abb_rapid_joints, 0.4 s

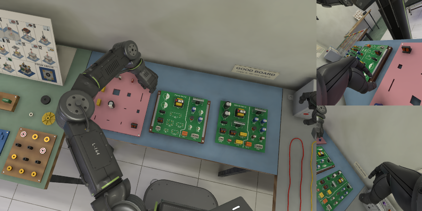R joints 153 59 -121 121 103 -69 44, 439 -199 357, 0 0 -100, 97 26 0, 29, tips 13 10 104, 12 68 105, 6 37 63, -8 34 56, -18 32 50. L joints 101 46 -125 70 146 -76 -108, 518 271 78, -1 -1 -100, 40 91 -1, 7, tips 12 -25 105, 13 -53 105, 5 -36 62, -8 -34 55, -19 -34 49. Torso joints 669. Base. Camera 152 145 1009, 31 7 -95, 22 -98 0
T_ROB_R: MoveAbsJ [153.1,59.1,-121.3,121.3,102.6,-69.0,44.0], vmax, fine, tool0;
T_ROB_R: g_MoveTo 29.5;
T_ROB_R: Set_thumb [12.5,10.2,104.3];
T_ROB_R: Set_index [12.1,68.0,105.1];
T_ROB_R: Set_middle [5.5,36.6,62.6];
T_ROB_R: Set_ring [-8.1,33.6,55.6];
T_ROB_R: Set_little [-17.8,32.5,50.1];
T_ROB_L: MoveAbsJ [101.0,45.8,-125.0,69.7,146.2,-76.2,-108.1], vmax, fine, tool0;
T_ROB_L: g_MoveTo 6.9;
T_ROB_L: Set_thumb [12.4,-25.0,104.6];
T_ROB_L: Set_index [12.7,-53.2,105.2];
T_ROB_L: Set_middle [5.5,-35.8,61.6];
T_ROB_L: Set_ring [-8.5,-34.2,54.9];
T_ROB_L: Set_little [-18.6,-33.6,49.0];
Set_torso [668.7];
Set_base [0.0,0.0,0.0];

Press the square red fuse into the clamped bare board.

T_ROB_R: MoveAbsJ [153.0,59.2,-121.4,121.4,102.5,-69.0,44.1], vmax, fine, tool0;
T_ROB_R: Set_thumb [12.5,10.3,104.3];
T_ROB_R: Set_index [12.1,68.4,105.1];
T_ROB_R: Set_middle [5.5,36.6,62.3];
T_ROB_R: Set_ring [-8.2,34.0,55.1];
T_ROB_R: Set_little [-17.6,32.5,50.3];
T_ROB_L: MoveAbsJ [90.1,46.2,-117.7,48.6,147.5,-75.1,-104.1], vmax, fine, tool0;
T_ROB_L: g_MoveTo 7.4;
T_ROB_L: Set_thumb [12.4,-25.2,103.7];
T_ROB_L: Set_index [12.3,-53.1,105.2];
T_ROB_L: Set_middle [5.5,-36.8,62.0];
T_ROB_L: Set_ring [-8.5,-34.2,55.1];
T_ROB_L: Set_little [-17.8,-33.2,49.9];
Set_torso [669.5];
Set_base [0.0,0.1,0.0];
